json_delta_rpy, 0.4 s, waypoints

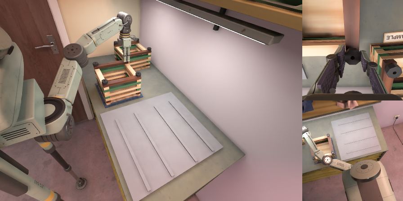R 698 426 190, 0 0 -100, 3 100 0, 32. Base. Camera 357 -448 674, 41 59 -69, 87 -49 10

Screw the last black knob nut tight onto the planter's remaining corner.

{"arm": {"position": {"x": -0.1, "y": 0.0, "z": 0.2}, "rotation": {"roll": 0.0, "pitch": 0.0, "yaw": -18.0}, "grip": 0.19}, "base": {"forward": -0.1, "left": -0.1, "turn_left": 0.0}}
